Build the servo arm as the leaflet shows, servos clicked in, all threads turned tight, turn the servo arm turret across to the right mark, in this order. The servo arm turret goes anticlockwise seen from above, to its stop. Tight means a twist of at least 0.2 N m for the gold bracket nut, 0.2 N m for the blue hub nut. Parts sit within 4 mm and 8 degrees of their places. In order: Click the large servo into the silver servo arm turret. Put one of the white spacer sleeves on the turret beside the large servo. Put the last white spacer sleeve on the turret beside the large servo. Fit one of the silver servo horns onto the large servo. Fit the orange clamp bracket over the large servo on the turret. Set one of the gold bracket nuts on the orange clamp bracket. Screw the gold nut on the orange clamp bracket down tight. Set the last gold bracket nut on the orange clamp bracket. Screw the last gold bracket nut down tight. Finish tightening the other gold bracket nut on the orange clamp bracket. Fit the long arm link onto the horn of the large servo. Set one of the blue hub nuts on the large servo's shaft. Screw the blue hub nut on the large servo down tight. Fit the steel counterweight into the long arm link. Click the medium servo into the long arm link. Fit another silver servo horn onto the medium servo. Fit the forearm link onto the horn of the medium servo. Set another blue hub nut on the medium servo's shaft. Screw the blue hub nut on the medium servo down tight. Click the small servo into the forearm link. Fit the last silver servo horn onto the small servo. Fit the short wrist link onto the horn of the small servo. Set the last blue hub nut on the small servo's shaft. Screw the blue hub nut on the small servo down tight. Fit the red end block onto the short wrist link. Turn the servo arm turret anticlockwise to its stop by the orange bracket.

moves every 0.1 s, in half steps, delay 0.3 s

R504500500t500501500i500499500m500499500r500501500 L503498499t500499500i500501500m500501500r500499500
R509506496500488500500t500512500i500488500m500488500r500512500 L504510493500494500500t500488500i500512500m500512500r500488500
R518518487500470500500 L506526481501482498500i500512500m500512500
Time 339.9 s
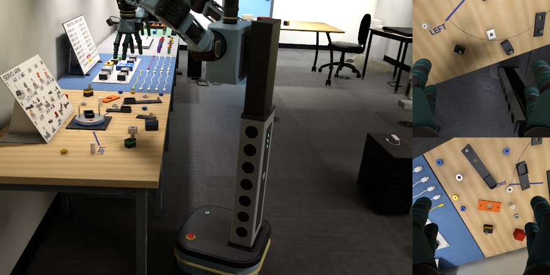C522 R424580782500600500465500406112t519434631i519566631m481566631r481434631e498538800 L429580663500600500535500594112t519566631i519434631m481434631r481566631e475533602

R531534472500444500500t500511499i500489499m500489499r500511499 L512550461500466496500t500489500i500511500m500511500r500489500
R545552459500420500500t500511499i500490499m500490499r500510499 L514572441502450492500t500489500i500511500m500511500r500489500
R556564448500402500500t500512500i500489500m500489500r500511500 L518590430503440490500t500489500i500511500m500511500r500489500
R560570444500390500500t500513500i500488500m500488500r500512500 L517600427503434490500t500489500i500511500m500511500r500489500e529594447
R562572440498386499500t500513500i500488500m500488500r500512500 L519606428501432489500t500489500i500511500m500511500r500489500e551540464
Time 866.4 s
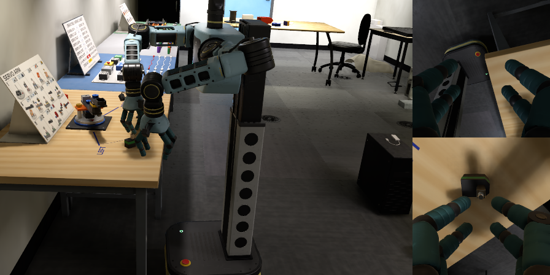C522 R440648634506600494570500572023t519480632i519520631m481519631r481481631e433571711 L468634552504598517403500523054t519535631i519465631m481465631r481535631e538554547

hold
hold
hold
Rt500506500i500495500m500495500r500505500
hold
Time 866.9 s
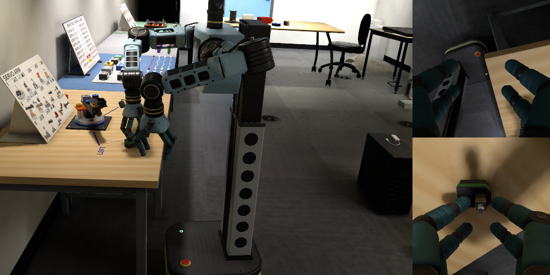C522 R440655634506600495570500571023t519480632i519520631m481519631r481481631e434574710 L468634552504598517403500523054t519535631i519465631m481465631r481535631e538554547

Rt500506500i500494500m500495500r500505500
Rt499506500i500494500m500495500r500505500
Rt499506500i500494500m500495500r500505500
Rt500501500i500499500m500495500r500505500
Rt500500499m500495500r500505500
Rm500495500r500505500
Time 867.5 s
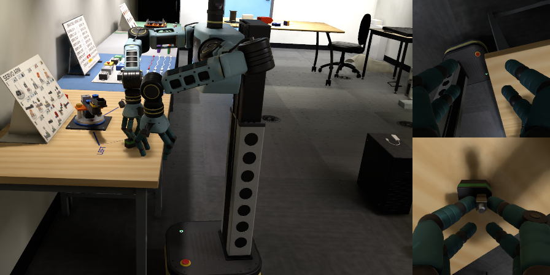C522 R440655634506600495570500571010t519487632i519514631m481514631r481486631e434575710 L468634552504598517403500523054t519535631i519465631m481465631r481535631e538554547

Rm500495500r500505500
Rt500508497i500489496m500493496r500507496
Rt500513495i500481492m500486492r500515492
Rt500517492i500476487m500480487r500520487
R501496503i500476488m500481489r500519489
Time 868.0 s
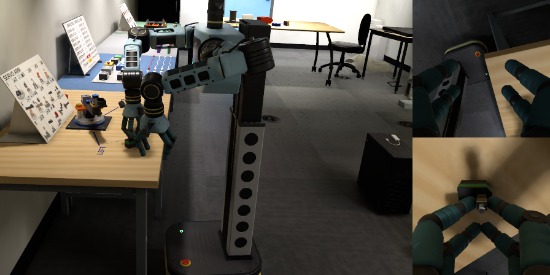C522 R440655634506600495570500571010t519488631i519514632m481507632r481493632e434575710 L468634552504598517403500523054t519535631i519465631m481465631r481535631e538554547

R502478505500502500500t500515493e499480502
R499458515500508500500e496470516 Le498502499
R492440544500528500500
R485432574500552500500
R476420598500574500500
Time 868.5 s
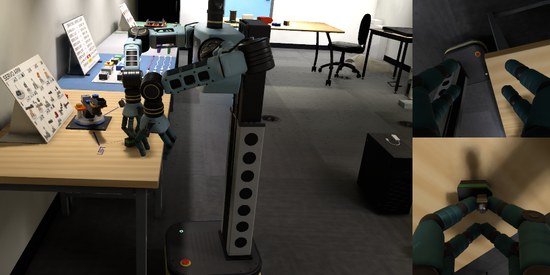C522 R440653634506600495571500571006t519490631i519512631m481505630r481495630e433574710 L468634552504598517403500523054t519535631i519465631m481465631r481535631e538554547

R467412607500590500500
R456402601501602498500
R443396587501610498500
R431390565501614498500
R420388543501616498500e520440538
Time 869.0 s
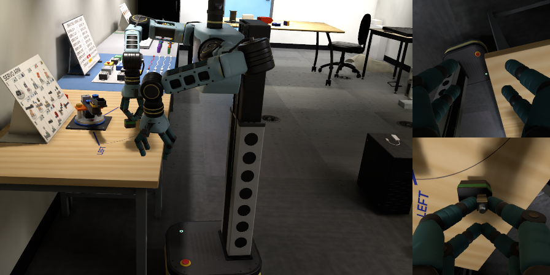C522 R435638650502600492594501535006t519490631i519512631m481505630r481495630e432564726 L468633552504598517403500523054t519535631i519465631m481465631r481535631e538555547

R412390516501616498500
R405396491500612500500
R403422465500604500500
R402452449500594500500
R415478447500578500500
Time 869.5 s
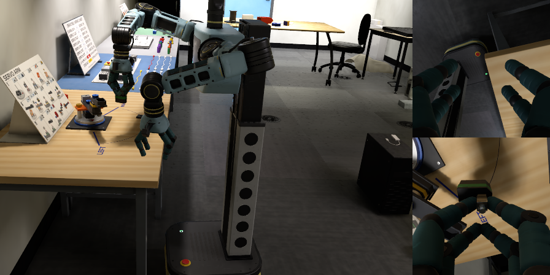C522 R421619660497600492593500464006t519490631i519512631m481505630r481495630e435552739 L468634552504598517403500523054t519535631i519465631m481465631r481535631e538555547

R434492455501560503500
R459498471501538503500
hold
hold
hold
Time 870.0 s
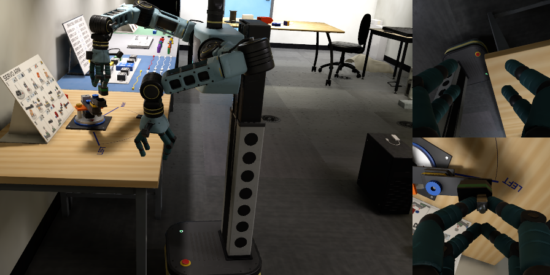C522 R402608650494600496551500414006t519490631i519512631m481505630r481495630e435548725 L467634552504598517403500523054t519535631i519465631m481465631r481535631e538555547

R501500503499500502500
hold
R501504503497500501500
R500512504496500498500
R500520504
R500522504
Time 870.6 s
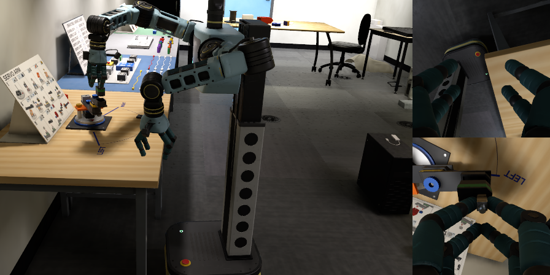C522 R400609649493600496547500412006t519490631i519512631m481505630r481495630e435549721 L468634552504598517403500523054t519535631i519465631m481465631r481535631e538555547

R499518502
R501510503
hold
hold
hold
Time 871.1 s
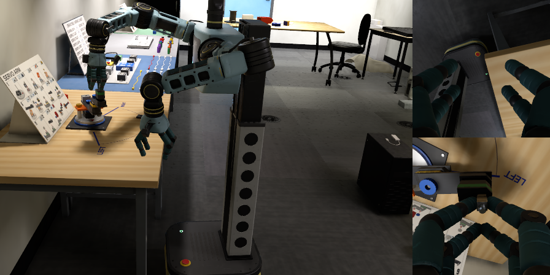C522 R399612649494600495547498412006t519490631i519512631m481505630r481495630e434551722 L468634552504598517403500523054t519535631i519465631m481465631r481535631e538555547

hold
R503500504500498500500
R504502502501498498500
R504510502
R502516501
R501516503
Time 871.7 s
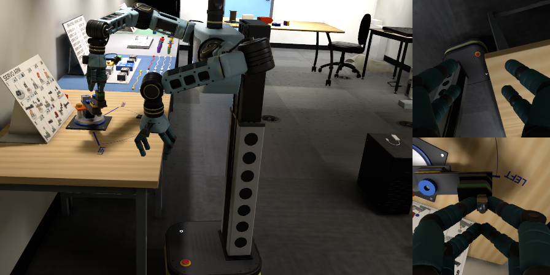C522 R399613649494600495547498412006t519490631i519512631m481505630r481495630e434551722 L468634552504598517403500523054t519535631i519465631m481465631r481535631e538555547

hold
R503502504t500514494i500476487
hold
hold
hold
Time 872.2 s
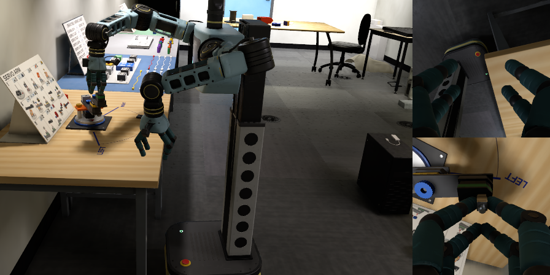C522 R399615649495600495548498412006t519490631i519512631m481505630r481495630e434552722 L468634552504598517403500523054t519535631i519465631m481465631r481535631e538555547

R502508501500498500500
R502518501500494500500
R502526501
R504528502
R503528504
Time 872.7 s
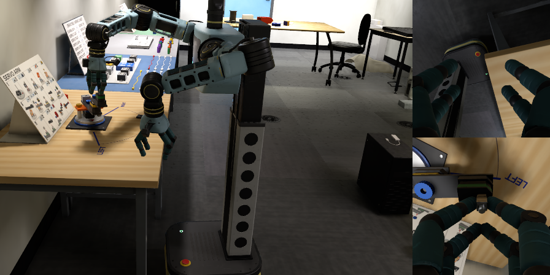C522 R399616649495600495548499412006t519490631i519512631m481505630r481495630e434552722 L468634552504598517403500523054t519535631i519465631m481465631r481535631e538555547

R503532504
Rt500515493i500476488
R499530502 L497500501
hold
hold
